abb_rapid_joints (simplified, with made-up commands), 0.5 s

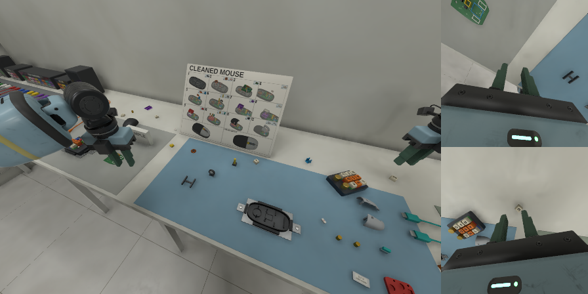R joints 111 63 -71 57 82 -96 -6, 553 -595 80, 0 2 -100, 0 -100 -2, 30. L joints 110 50 -73 94 84 -99 43, 548 304 80, -1 0 -100, 0 -100 0, 30. Torso joints 351. Base. Head 0 43. Camera 216 0 455, 73 0 -68, 0 -100 0
T_ROB_R: MoveAbsJ [111.3,62.5,-71.3,57.0,82.0,-96.1,-6.3], v10, fine, tool0;
T_ROB_R: g_MoveTo 30.0;
T_ROB_L: MoveAbsJ [110.2,50.1,-73.5,94.4,84.1,-99.0,43.1], v10, fine, tool0;
T_ROB_L: g_MoveTo 30.0;
Set_torso [351.4];
Set_base [0.0,0.0,0.0];
Set_head [-0.1,43.0];

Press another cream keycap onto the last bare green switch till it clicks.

T_ROB_R: MoveAbsJ [111.8,61.4,-71.2,53.9,81.0,-95.7,-8.4], v30, fine, tool0;
Set_base [0.1,0.1,0.0];
Set_head [0.0,43.0];
